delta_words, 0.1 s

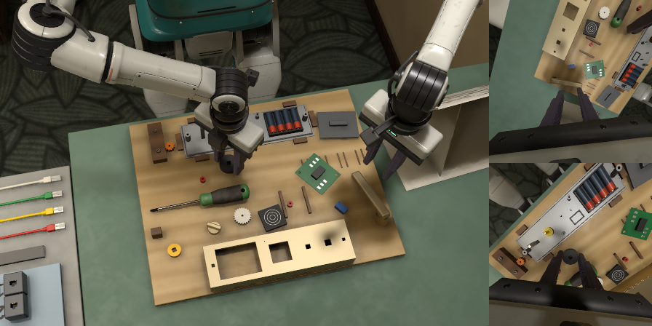R -4 1063 538, 0 100 -1, 81 0 -59, 39. L 277 955 481, 0 100 0, -72 0 70, 34. Base. Camera 1904, 2 89 45, 100 -3 0

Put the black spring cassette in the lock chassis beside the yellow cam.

R left 11 up 20 away 14 ccw 1 close 9 L right 0 tipaway 0
